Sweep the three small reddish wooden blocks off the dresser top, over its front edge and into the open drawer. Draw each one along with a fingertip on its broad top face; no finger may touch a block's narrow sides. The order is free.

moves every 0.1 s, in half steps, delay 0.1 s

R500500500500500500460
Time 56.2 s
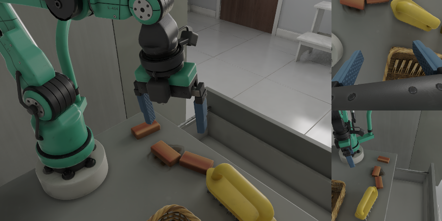C537 R503568337513599505591490460076

R506508517505504497460
R514520545512510493460
R521534567516514488500
R524550575516518485460
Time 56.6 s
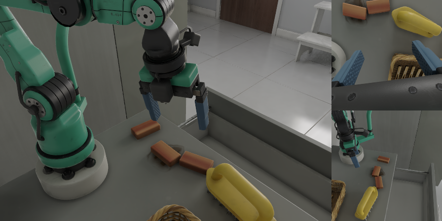C537 R505571343517598510588489455063

R524562572515520486460
R523570566511520488465
R517568553502516492500
R511558536494514499500
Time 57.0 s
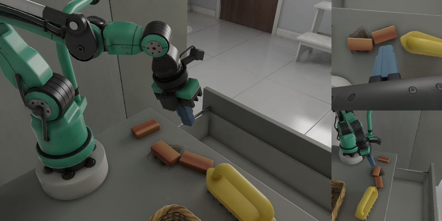C537 R510585358529595515580485441000

R505538518492510503500
R502516506
hold
hold
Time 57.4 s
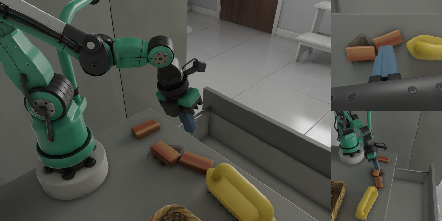C537 R511592362529595509576483438000

R506532498505500497500
R511564495508500495500
R510572494503500498500
R507568496497502502500
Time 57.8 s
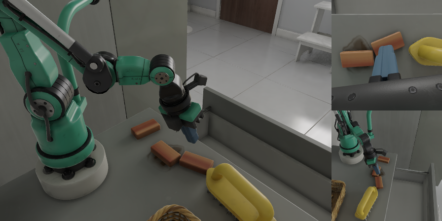C537 R513601361531594513576484437000

R502550499
R500530500498500501500
R500516500
R500512500
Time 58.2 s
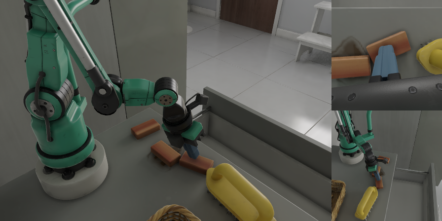C537 R513611361530595511576483437000

R500510500
R500508500
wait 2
R501504502
R506504506502500499500
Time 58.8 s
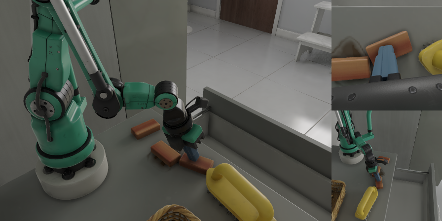C537 R513612361530595511576483437000

R512504511505500497500
R516504514505500497500
R522504519
R528504525
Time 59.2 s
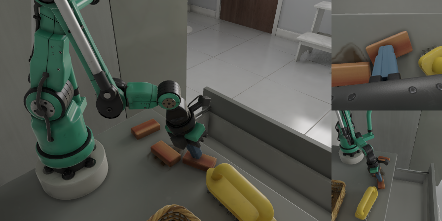C537 R516612363531594513575484436000

R534504531
R538504533
R538504533
R539504535
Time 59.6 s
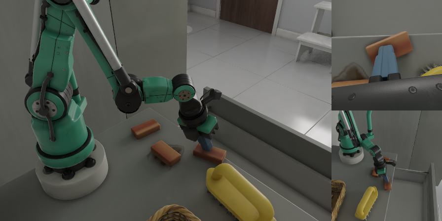C537 R523612369531594513575484436000

R539504535
R536502534
R535498532
R532490527
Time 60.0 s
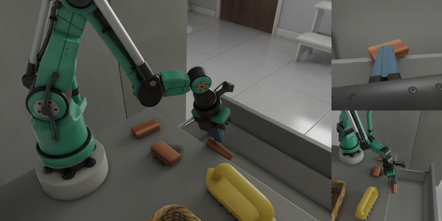C537 R531612376531594513575484436000

R522478519
R512470511
R506478506
hold
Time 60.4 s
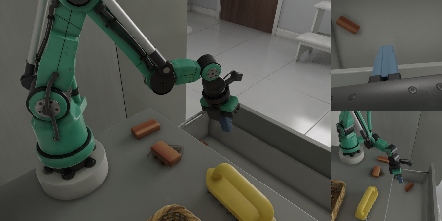C537 R535607380531594513575484436000

hold
R500500500
hold
hold
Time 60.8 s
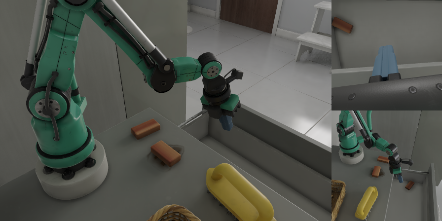C537 R535607380531594513575484436000

R466494491495502503500
R431490480488504507500
R410492474484506512500
R396496471482508513500
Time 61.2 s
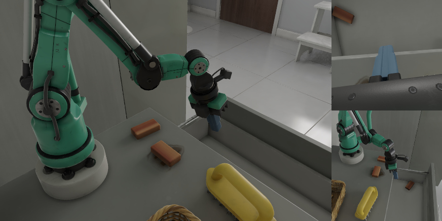C537 R525605377528596507575483436000

R393502469482508513500
R395508469484508515500
R413512475484506515500
R436514481485504514500
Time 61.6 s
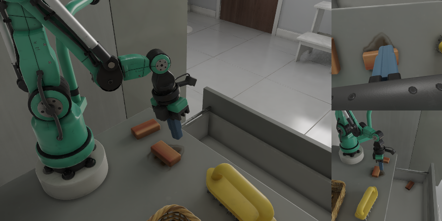C537 R502606371518598494573482434000

R466510491491502508500
R491504496
hold
R500500500
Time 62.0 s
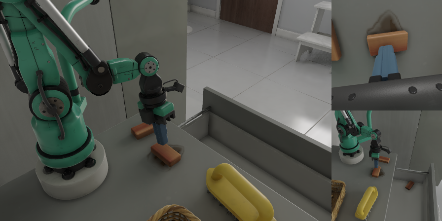C537 R496608369513598488573482434000

R500502500
R498512501499500503500
R498522501
R500520500
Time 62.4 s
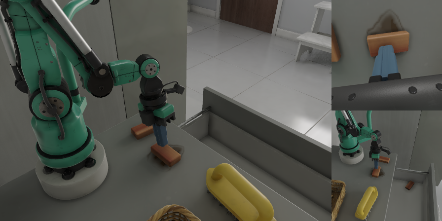C537 R496610369512599488573483434000

R500512500
R500508500
R500508500
R504504502502500499500
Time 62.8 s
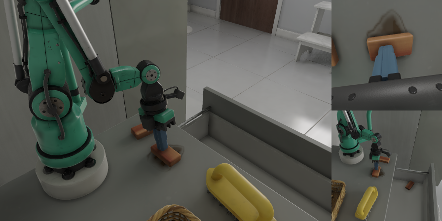C537 R496612369512599488573483434000

R506504506
R512504511502500496500
R517504515506500494500
R525504520507500493500
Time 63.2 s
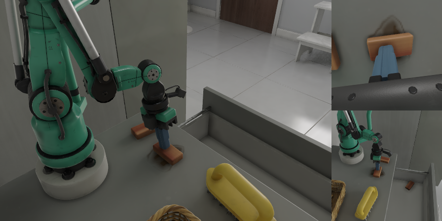C537 R497612371514598489573483434000

R530504526509500492500
R534504531512500490500
R539504535513500487500
R542504537513500487500
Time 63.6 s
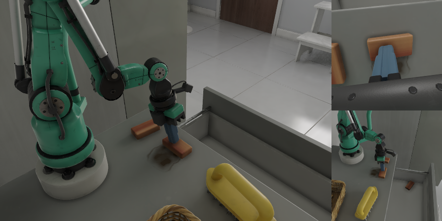C537 R503612376519598496572483432000

R542504537515500486500
R541504535514500489500
R541504535514500489500
R541504535511500488500
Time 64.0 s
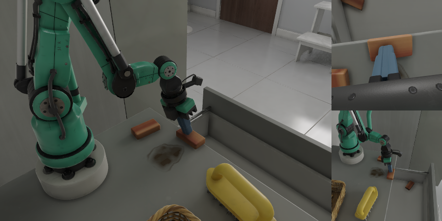C537 R512612384527596505570484431000

R541502538508500490500
R536500534
R532490527
R523476521502500499500
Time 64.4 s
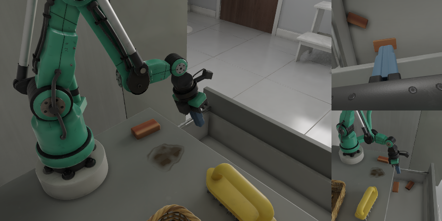C537 R520612391532594510569483430000

R515468512
R506478506
hold
hold
